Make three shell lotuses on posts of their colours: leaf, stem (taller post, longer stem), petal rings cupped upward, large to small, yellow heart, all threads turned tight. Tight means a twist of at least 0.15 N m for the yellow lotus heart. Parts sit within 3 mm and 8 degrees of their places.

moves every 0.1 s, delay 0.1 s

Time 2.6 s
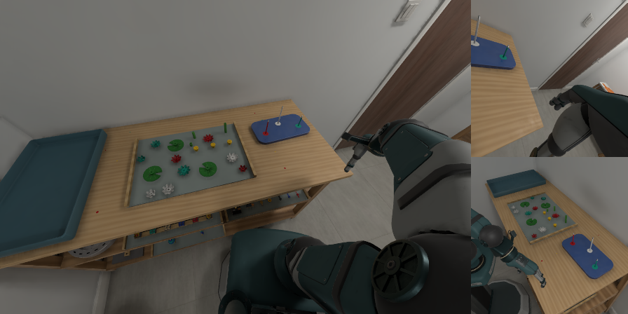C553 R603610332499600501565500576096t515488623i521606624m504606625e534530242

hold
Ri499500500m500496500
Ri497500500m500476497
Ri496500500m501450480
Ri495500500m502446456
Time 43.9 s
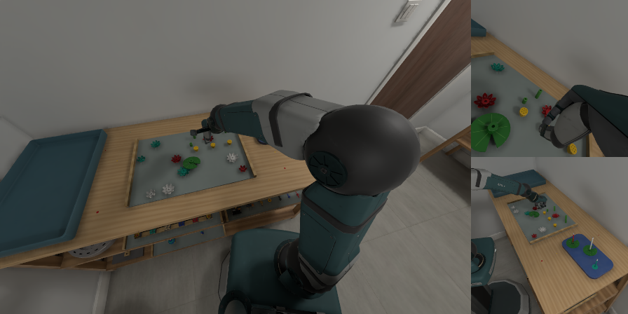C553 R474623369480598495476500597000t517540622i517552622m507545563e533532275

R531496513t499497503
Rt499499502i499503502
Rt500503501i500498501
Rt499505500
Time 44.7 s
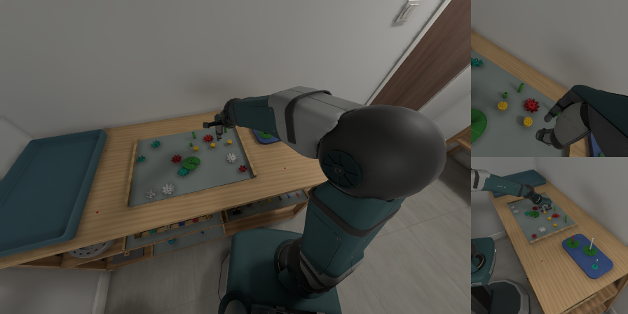C553 R479620371480598496479500598020t515523625i515572626m506544574e535531274

R472507486497497502500
R464515483495499504500
R460520482493501505500
R461523482492502505500
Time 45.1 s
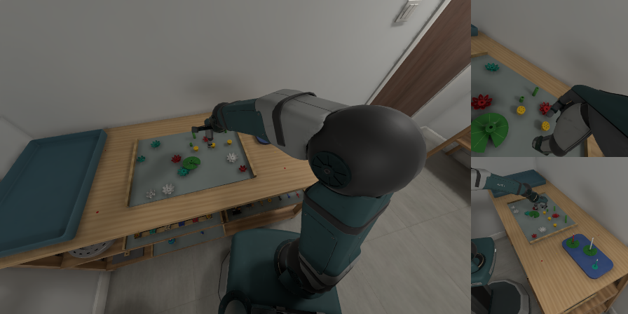C553 R468624365477597491477504597027t515518625i515576626m506544574e532532276

R465523483493503504500
R471521485495501503500
R478518489497500502500
R486515493499499501500
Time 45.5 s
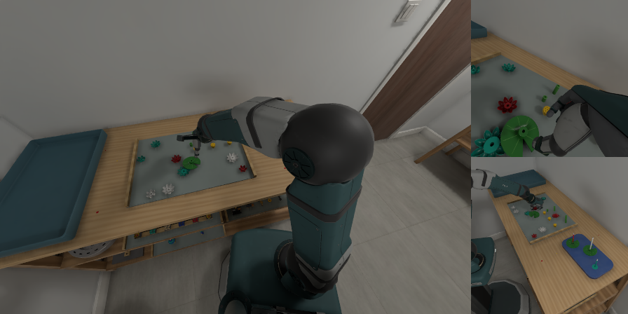C553 R453634358472594482479512597027t515518625i515576626m506544574e524536281

R492511495
R496507497
R499504499
R500502500500500500500
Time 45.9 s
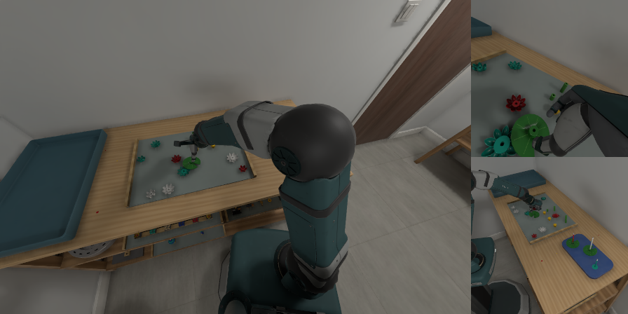C553 R451637357472594482478512597027t515518625i515576626m506544574e522536283

hold
hold
hold
R498507498500499500500t500507500i500494500
R495513496
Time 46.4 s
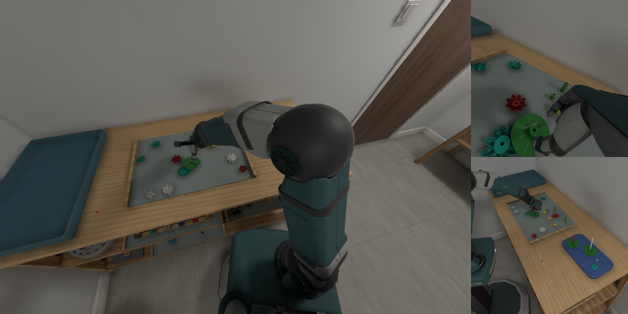C553 R451639357472594482477512597025t515519625i515575626m506544574e522537283

R494515496500498500500i500494500
R495512497t500505499i500495499
R497509498500499500500t500501500i500498500
R498507498
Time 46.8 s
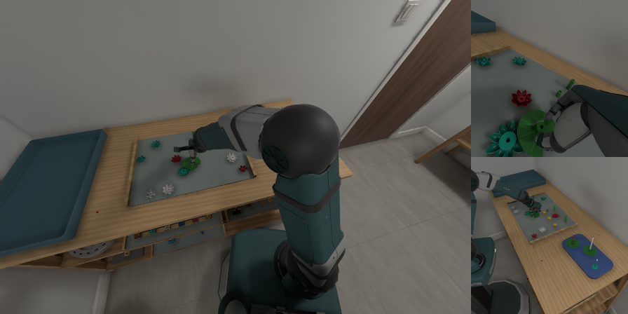C553 R449644356473594481476512596015t515526624i516569625m506544574e519538285

hold
hold
R500500500
hold
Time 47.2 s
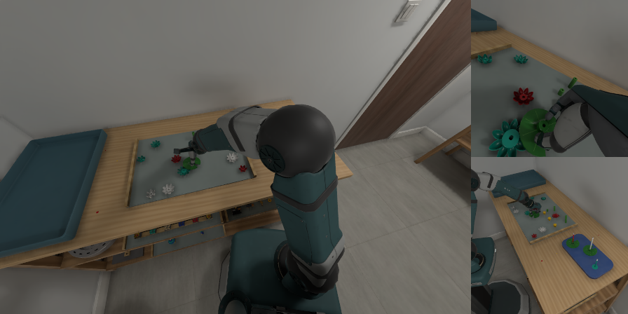C553 R449645355473594481476512596016t515525625i516569626m506544574e519539285

Rt500506500i500493500
hold
Rt500506500i500493500
Rt500505500i500493500
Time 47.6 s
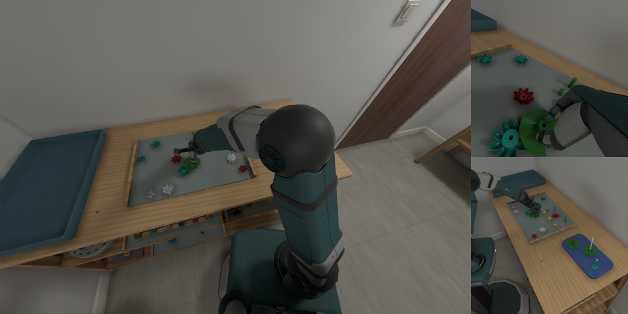C553 R449645355473594481476512596008t515530625i516563626m506544574e519539285

Rt500501499i500497499
Rt500505498i501493497m500500499
Rt501510497i502490496m500500497
Rt501513496i502489496
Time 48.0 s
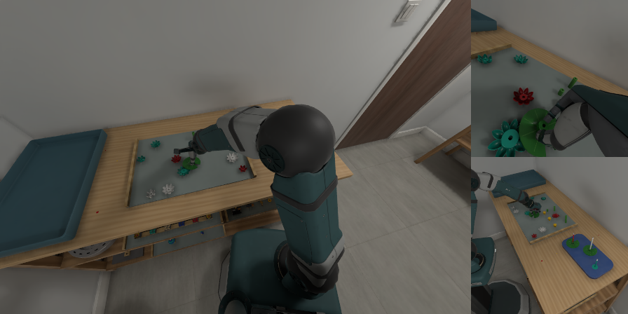C553 R449645355473594481476512596007t515530624i516560625m506544573e519539285

Rt501513496m500500497
Rt501513496m500500497
Ri501488496m500500497
Rm500500497
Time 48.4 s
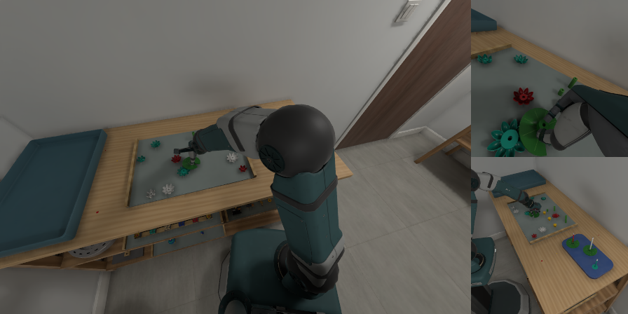C553 R449645355473594481476512596006t515532624i516561625m506544569e519539285

Rm500500497
Rm500500497
R500499500m500500497
R500497500
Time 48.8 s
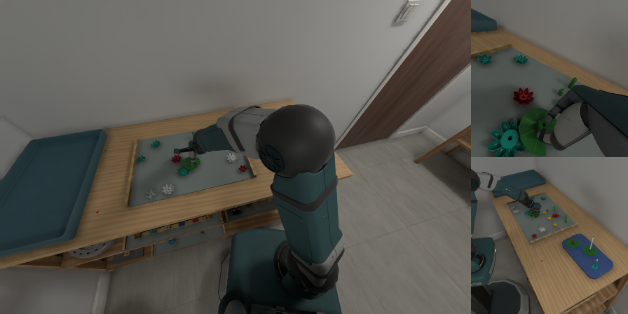C553 R449645355473594481476512596006t515532624i515561625m506544566e519539285

R500494500m500501497
R500490500
R500487500
R500485500
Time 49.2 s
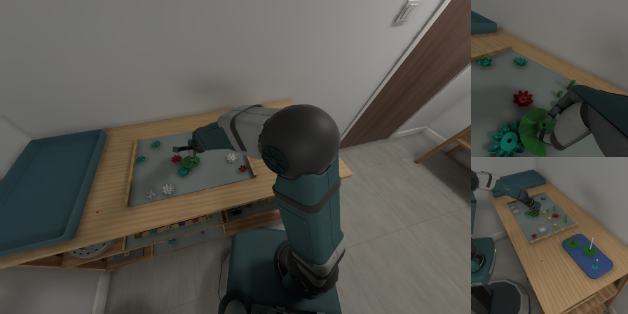C553 R449642355473594481476512596006t515532624i515561625m506545563e520538284

R500486500
R501491500
hold
R500500500
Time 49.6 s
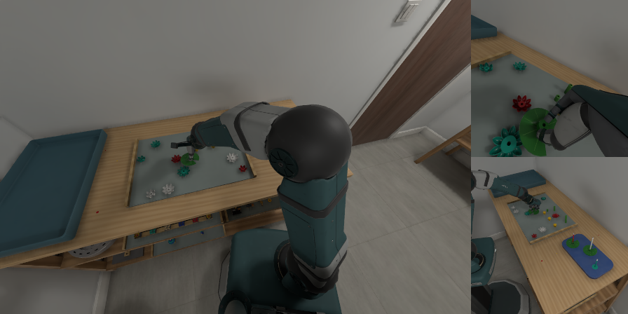C553 R449637356473594481476512596006t515532624i515561625m506545562e521537282

hold
R500498500
R501492500
R504484501500501500500
R512476505500502500500
